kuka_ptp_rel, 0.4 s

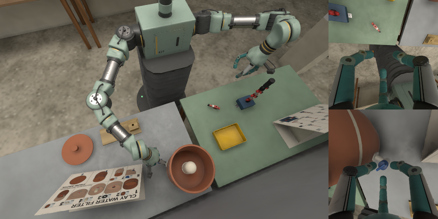R joints 82 37 -89 67 -105 75 -41, 655 -226 118, 21 31 -93, -63 -68 -37, 37, tips 0 -26 147, 23 13 147, -23 13 147. L joints 111 64 -79 111 -105 130 -40, 385 292 374, -4 -25 -97, 66 -74 16, 52, tips 0 34 147, 29 -17 147, -29 -17 146. Torso joints 327. Base. Camera 721 -236 1008, -36 14 -92, 30 95 3

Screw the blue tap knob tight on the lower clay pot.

R: PTP_REL {A1 -1.52, A2 -1.71, A3 -0.82, A4 -2.30, A5 0.85, A6 -2.59, A7 -18.54}
R: GRIP(36.8)
